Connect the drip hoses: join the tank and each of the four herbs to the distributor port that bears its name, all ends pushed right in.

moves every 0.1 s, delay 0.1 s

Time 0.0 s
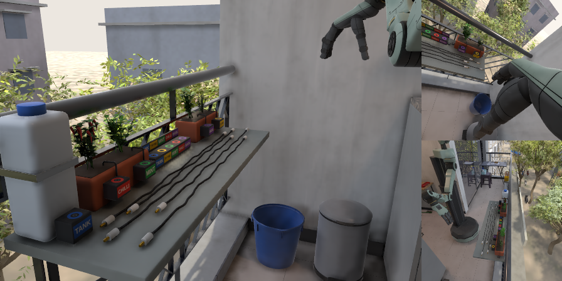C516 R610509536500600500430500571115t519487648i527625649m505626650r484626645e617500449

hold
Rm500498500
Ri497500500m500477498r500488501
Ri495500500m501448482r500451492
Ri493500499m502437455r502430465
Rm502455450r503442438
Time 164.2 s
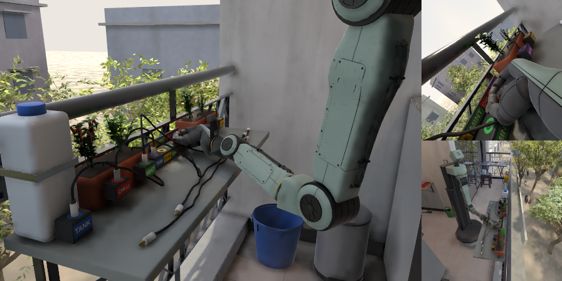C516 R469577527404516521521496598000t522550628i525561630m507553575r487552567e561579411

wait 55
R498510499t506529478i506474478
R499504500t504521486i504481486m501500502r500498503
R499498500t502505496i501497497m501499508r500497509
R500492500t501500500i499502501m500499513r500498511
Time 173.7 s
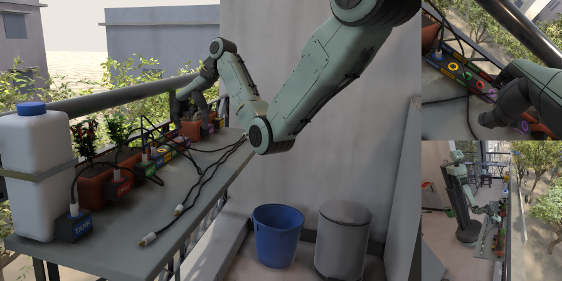C516 R485566528509600497407509535049t520510649i519603650m508553590r487548580e540556460

R498509499500500499500
R496518499499500498500
R496520499499501498500
R498516501
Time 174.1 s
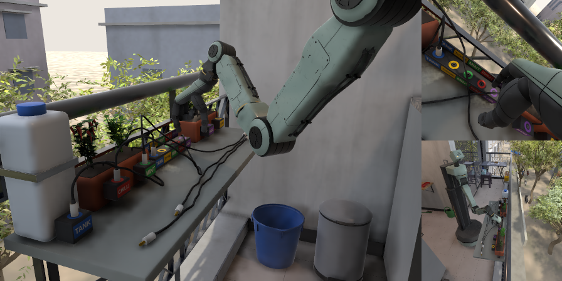C516 R484570527510599496407511535049t520510649i519603650m508553590r487548580e540557459

R505509506500500499500
R511502512
R514499516500500499500
R516500517499500499500
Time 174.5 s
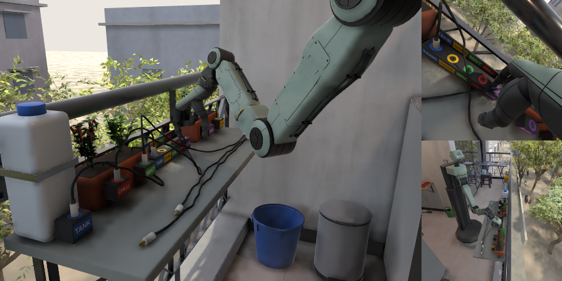C516 R486574530512599496407512536049t520510649i519603650m508553590r487548580e540557459

R517499517499500499500
R518499516500500499500
R518503513500500499500
R517507511500500499500
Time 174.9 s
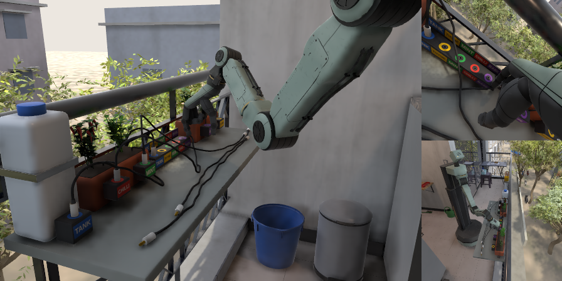C516 R493574537513599495408514536049t520510649i519603650m508553590r487548580e543554464

R515513508500500498500
R514517504
R514518498500500499500
R515515494500500499500
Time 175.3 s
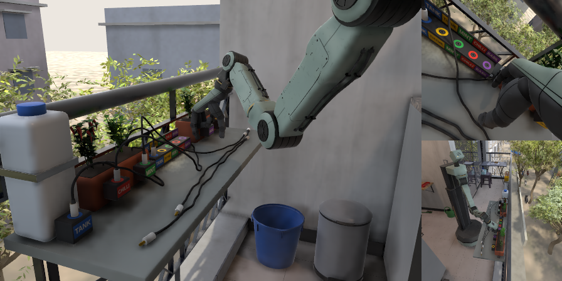C516 R500580541515599494408516536049t520510649i519603650m508553590r487548580e546554464

R517510492500500499500
R519504490499500499500
R519500489499500499500
R516499491
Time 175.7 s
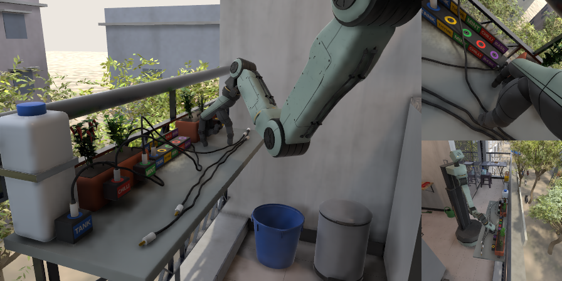C516 R508584538516598494408517535049t520510649i519603650m508553590r487548580e550559460

R509500494499500499500
hold
R500500500500500499500
hold
